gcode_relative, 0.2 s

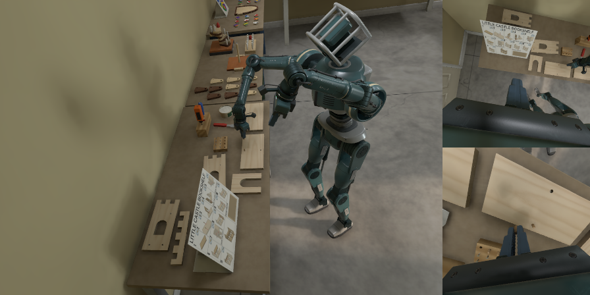R 460 -306 98, 0 0 -100, -9 100 0, 6. L 565 273 653, 33 -22 -92, -56 -83 -1, 0. Base. Camera 985 1047 1386, -19 -71 -68, -90 41 -17

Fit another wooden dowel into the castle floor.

T1 G91 G1 X-23.2 Y37.5 Z-7.3 A0.0 B-0.1 C3.6 S0.0
